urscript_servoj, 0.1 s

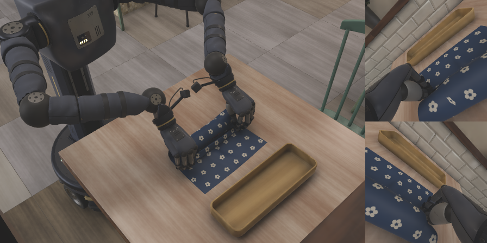R joints 88 28 -99 87 -136 68 -98, 673 -112 783, 13 -2 -99, 98 -15 14, 0, tips 15 37 126, 22 50 126, 4 48 125, -13 47 122, -27 49 109. L joints 84 28 -92 78 50 -54 56, 705 100 782, 13 -2 -99, -98 16 -13, 0, tips 14 -36 127, 21 -48 125, 4 -47 125, -12 -47 122, -28 -49 110. Torso joints 528. Base. Camera 1168 -640 1730, -48 49 -73, 75 66 -5
servoj([1.5431, 0.4839, -1.7308, 1.5235, -2.3737, 1.1842, -1.7142]) # right
rq_move(255) # right
set_thumb([0.015, 0.037, 0.126]) # right
set_index([0.022, 0.050, 0.126]) # right
set_middle([0.004, 0.048, 0.125]) # right
set_ring([-0.013, 0.047, 0.122]) # right
set_little([-0.027, 0.049, 0.109]) # right
servoj([1.4632, 0.4854, -1.6064, 1.3676, 0.8723, -0.9338, 0.9703]) # left
rq_move(255) # left
set_thumb([0.014, -0.036, 0.127]) # left
set_index([0.021, -0.048, 0.125]) # left
set_middle([0.004, -0.047, 0.125]) # left
set_ring([-0.012, -0.047, 0.122]) # left
set_little([-0.028, -0.049, 0.110]) # left
set_torso([0.528])
set_base([0.000, 0.000, 0.0000])

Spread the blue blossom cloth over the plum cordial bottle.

servoj([1.5423, 0.4809, -1.7306, 1.5123, -2.3716, 1.1786, -1.7201]) # right
set_thumb([0.016, 0.042, 0.124]) # right
set_index([0.021, 0.050, 0.126]) # right
set_middle([0.004, 0.054, 0.126]) # right
set_ring([-0.013, 0.055, 0.123]) # right
set_little([-0.028, 0.055, 0.110]) # right
servoj([1.4640, 0.4788, -1.6048, 1.3544, 0.8774, -0.9316, 0.9625]) # left
set_thumb([0.015, -0.045, 0.124]) # left
set_index([0.021, -0.053, 0.126]) # left
set_middle([0.004, -0.052, 0.125]) # left
set_ring([-0.013, -0.054, 0.123]) # left
set_little([-0.029, -0.054, 0.110]) # left
set_base([0.000, 0.000, 0.0001])
